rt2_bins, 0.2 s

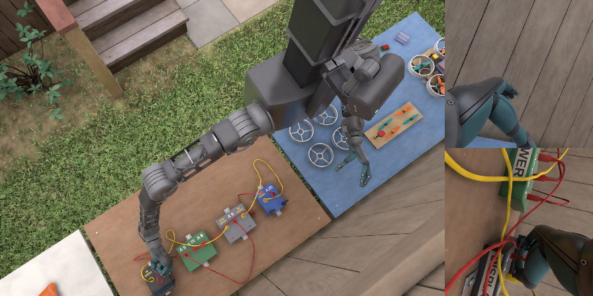R 301 -791 58, 58 -72 -40, 79 62 3, 0, tips 18 36 106, 18 57 108, 7 46 61, -10 44 55. L 351 98 192, 44 -80 -40, -89 -32 -34, 96, tips 15 12 123, 21 -106 124, 4 -106 125, -13 -107 122. Base. Camera 333 -471 1530, -25 13 -96, 50 87 -2

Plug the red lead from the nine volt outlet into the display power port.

0 128 128 128 128 128 128 254 128 128 128 128 128 128 128 128 128 128 127 129 128 128 128 128 128 128 0 128 128 128 128 128 128 128 128 128 128 128 128 128 128 128
